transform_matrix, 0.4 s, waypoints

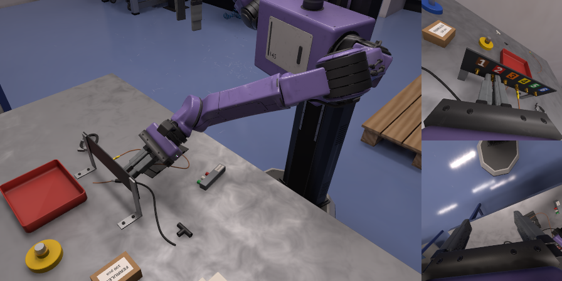R 392 -160 282, 0 0 -100, 0 100 0, 94. L 721 167 81, 88 5 -47, 23 -91 34, 8. Base. Camera 827 744 623, -38 -68 -63, -87 50 -1
right matrix: -1.000 0.001 0.001 0.392 0.001 1.000 0.001 -0.160 -0.001 0.001 -1.000 0.282; gripper: 0.094
left matrix: 0.414 0.230 0.881 0.721 0.403 -0.914 0.049 0.167 0.816 0.335 -0.470 0.081; gripper: 0.008
base: 0.000 0.000 0.000

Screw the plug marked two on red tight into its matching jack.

right matrix: -1.000 0.001 0.000 0.393 0.001 1.000 0.000 -0.160 0.000 0.000 -1.000 0.281
left matrix: 0.404 0.217 0.889 0.721 0.456 -0.890 0.010 0.166 0.793 0.402 -0.458 0.080; gripper: 0.000
